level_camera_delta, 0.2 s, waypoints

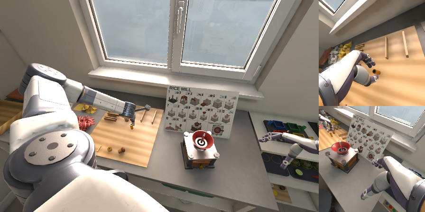R 469 530 278, -43 90 -7, -17 0 99, 96, tips 15 -12 123, 21 106 124, 4 106 125, -13 107 122, -28 104 102. L -167 664 555, 0 100 -3, 29 -3 -96, 31, tips 15 -24 124, 24 -70 126, 7 -70 125, -10 -40 66, -21 -39 59. Base. Camera 754, 0 69 72, 100 0 0

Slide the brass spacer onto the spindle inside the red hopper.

R500500500t500500500i500500500r500500500l500500500 L485505505503500500501t500500500i500500500m500499500r500500499l501500500 B500500500
